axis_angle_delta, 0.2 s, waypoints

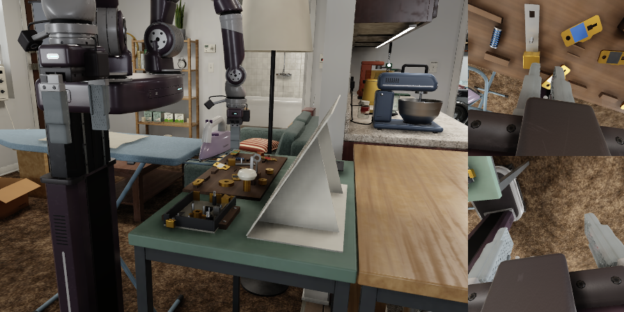R 189 -477 249, 1 1 -100, 0 -100 -1, 94. L 298 187 86, 0 -1 -100, 12 -99 1, 17. Base. Camera 532 -983 352, -19 95 -25, 98 20 1

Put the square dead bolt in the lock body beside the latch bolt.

right position: 0.0 0.0 0.0; rotation: -0.49 0.87 0.05 0.1
left position: -0.3 2.2 -1.1; rotation: 0.07 0.05 1.00 6.0
base: 0.0 0.0 0.0
